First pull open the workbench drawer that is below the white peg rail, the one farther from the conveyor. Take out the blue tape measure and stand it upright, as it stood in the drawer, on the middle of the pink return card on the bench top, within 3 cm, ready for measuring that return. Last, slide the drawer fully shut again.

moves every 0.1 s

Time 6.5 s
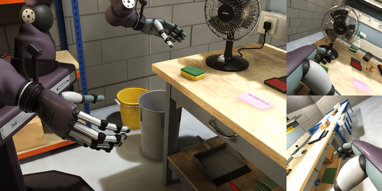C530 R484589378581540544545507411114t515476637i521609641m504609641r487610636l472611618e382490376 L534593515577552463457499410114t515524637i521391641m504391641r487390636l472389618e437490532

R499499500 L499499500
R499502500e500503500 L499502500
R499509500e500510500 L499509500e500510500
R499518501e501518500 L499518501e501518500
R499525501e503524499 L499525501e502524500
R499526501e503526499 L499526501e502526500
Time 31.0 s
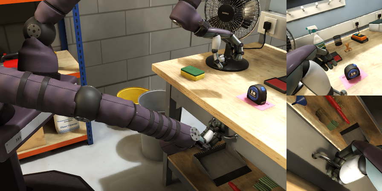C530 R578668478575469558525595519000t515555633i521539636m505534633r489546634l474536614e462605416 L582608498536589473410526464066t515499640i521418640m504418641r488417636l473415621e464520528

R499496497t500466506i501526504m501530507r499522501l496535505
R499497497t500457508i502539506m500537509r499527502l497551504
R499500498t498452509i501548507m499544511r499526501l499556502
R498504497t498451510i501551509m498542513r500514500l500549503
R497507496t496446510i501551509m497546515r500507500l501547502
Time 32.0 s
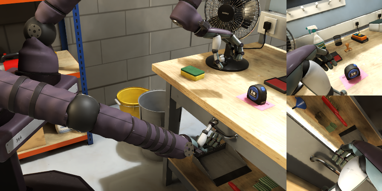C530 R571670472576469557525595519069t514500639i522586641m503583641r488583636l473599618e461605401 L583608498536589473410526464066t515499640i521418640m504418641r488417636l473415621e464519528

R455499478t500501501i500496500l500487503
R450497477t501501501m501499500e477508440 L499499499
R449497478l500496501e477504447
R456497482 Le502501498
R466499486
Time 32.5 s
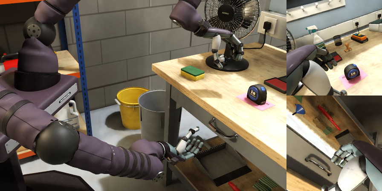C530 R550670462577469556525595519065t515502640i522582641m504582641r488583636l473586621e452608375 L582608498536589473410526464066t515499640i521418640m504418641r488417636l473415621e464519528

R480498492
hold
R497499499
hold
L498499500
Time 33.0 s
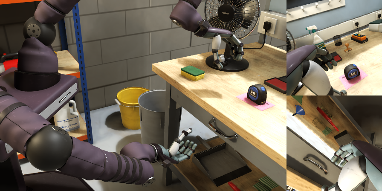C530 R546669460576468557526595519065t515502640i522582641m504582641r488583636l473585621e449607371 L582608498536589473410526464066t515499640i521418640m504418641r488417636l473415621e464519528

hold
hold
hold
hold
hold
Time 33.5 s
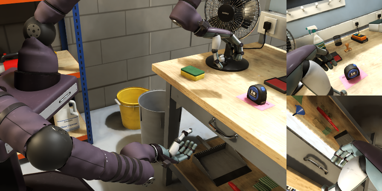C530 R546669460576468557526595519065t515502640i522582641m504582641r488583636l473585621e449607371 L582608498536589473410526464066t515499640i521418640m504418641r488417636l473415621e464519528

done
